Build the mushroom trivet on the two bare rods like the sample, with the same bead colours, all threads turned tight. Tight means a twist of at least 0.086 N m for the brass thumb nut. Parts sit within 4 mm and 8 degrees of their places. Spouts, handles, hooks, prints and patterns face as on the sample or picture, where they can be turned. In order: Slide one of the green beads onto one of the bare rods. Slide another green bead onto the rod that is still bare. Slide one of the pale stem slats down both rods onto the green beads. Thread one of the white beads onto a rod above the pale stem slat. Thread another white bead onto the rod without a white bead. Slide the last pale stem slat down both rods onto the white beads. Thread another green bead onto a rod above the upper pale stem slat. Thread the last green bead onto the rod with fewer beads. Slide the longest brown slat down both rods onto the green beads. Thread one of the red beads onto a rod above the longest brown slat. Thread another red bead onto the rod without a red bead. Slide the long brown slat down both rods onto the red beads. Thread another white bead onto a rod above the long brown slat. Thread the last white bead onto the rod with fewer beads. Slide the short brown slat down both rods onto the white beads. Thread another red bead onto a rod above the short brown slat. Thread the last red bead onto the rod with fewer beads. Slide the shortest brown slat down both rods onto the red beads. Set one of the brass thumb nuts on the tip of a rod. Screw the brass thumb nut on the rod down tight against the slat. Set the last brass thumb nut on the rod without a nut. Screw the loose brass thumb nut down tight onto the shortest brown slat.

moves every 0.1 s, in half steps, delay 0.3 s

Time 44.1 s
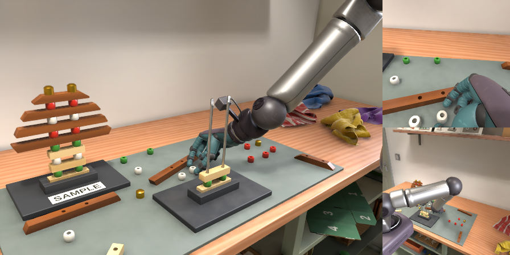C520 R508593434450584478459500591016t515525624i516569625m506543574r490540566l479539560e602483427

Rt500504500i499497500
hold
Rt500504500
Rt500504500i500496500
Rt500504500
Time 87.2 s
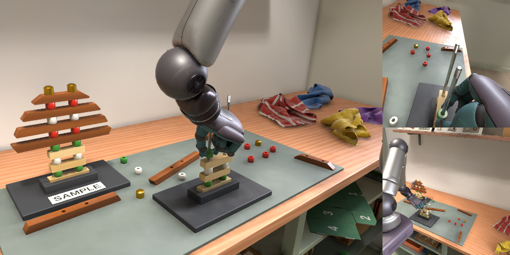C520 R514568401483591539591500541005t515533624i515561626m507544567r490542560l478540554e536443369

hold
hold
Rt500502499i500498499
R504496499t499500500i500499500
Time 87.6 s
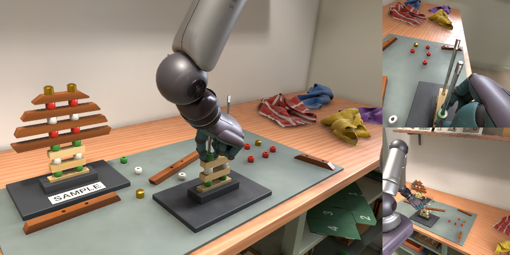C520 R515569401482591539591500541005t515533624i515562626m506544567r490542560l478540554e535444369

Rt500498500i500502500
R505494497t500496500i499504500
R505492497t501492500i500508500m500500502r500499502l500500501
R505486495t501494500i500507500r500498503l501499503
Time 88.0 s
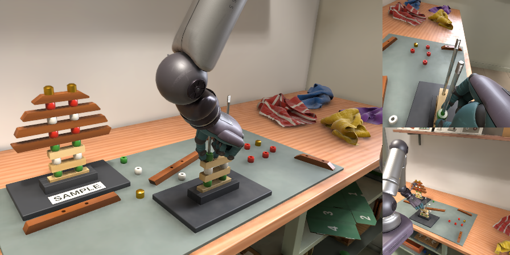C520 R514569401482591539591500541006t514532624i515562626m506544568r490542560l478540554e535444369

R508470489500496500500t500496500i500504500m500500502r500499505l501498503
R513452484500492500500t500499500m500500502l501498503
R520424479500482500500i500499500m500500502r500500502l500500502
R525400476500474500500m500500502r500500502
